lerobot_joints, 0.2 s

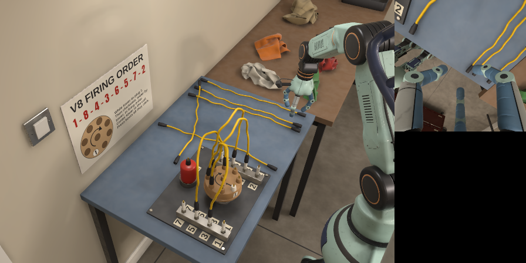R joints 48 30 97 11 51 30, 351 -367 977, 3 7 -100, 10 -99 -6, 55, tips 0 -36 147, 31 17 146, -31 18 146. Torso joints 292. Base. Camera 111 792 1904, 37 -63 -69, -86 -52 1
{"j1.pos": 47.6, "j2.pos": 29.7, "j3.pos": 96.8, "j4.pos": 11.5, "j5.pos": 51.1, "j6.pos": 29.6, "grip.pos": 39, "thumb_x.pos": 0.0, "thumb_y.pos": -36.0, "thumb_z.pos": 146.7, "index_x.pos": 30.6, "index_y.pos": 17.5, "index_z.pos": 146.2, "middle_x.pos": -30.7, "middle_y.pos": 18.2, "middle_z.pos": 146.5, "t1.pos": 291.6, "forward.pos": 0.0, "left.pos": 0.0, "turn_left.pos": 0.0}

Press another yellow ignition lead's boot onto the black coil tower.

{"j1.pos": 50.0, "j2.pos": 36.1, "j3.pos": 92.6, "j4.pos": 11.4, "j5.pos": 50.1, "j6.pos": 29.4, "grip.pos": 39, "thumb_x.pos": 0.0, "thumb_y.pos": -36.3, "thumb_z.pos": 146.9, "index_x.pos": 30.3, "index_y.pos": 17.6, "index_z.pos": 146.4, "middle_x.pos": -30.3, "middle_y.pos": 17.9, "middle_z.pos": 146.4, "t1.pos": 291.6, "forward.pos": 0.0, "left.pos": 0.0, "turn_left.pos": 0.0}
